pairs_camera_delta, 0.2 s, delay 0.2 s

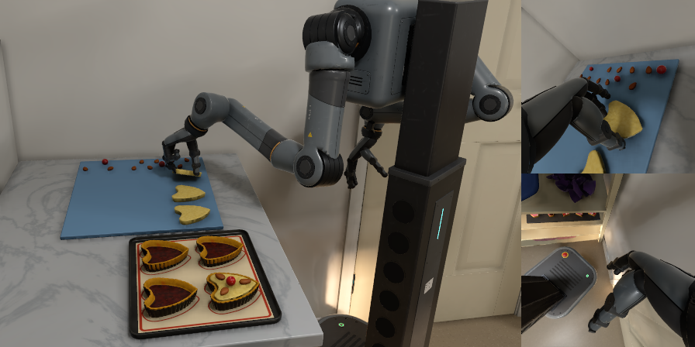R 340 18 1697, 34 94 -3, -77 30 56, 96, tips 17 -13 122, 29 106 123, 6 107 125, -18 107 121. L -225 -18 1505, -3 93 38, 91 18 -37, 64, tips 17 2 124, 28 -98 125, 6 -58 125, -13 -42 60. Base. Camera 1432, 4 -92 -38

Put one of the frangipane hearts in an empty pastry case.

R: position x=+0 y=+0 z=+0 | L: position x=-13 y=-9 z=-75 rotation rx=+0.0 ry=+0.4 rz=+0.2 grip=-5 thumb thumb_x=+0 thumb_y=-4 thumb_z=+0 index index_x=+0 index_y=-1 index_z=+0 middle middle_x=+0 middle_y=+3 middle_z=-1 ring ring_x=+0 ring_y=+0 ring_z=+0 | base forward=+0 left=+0 turn_left=+0.0
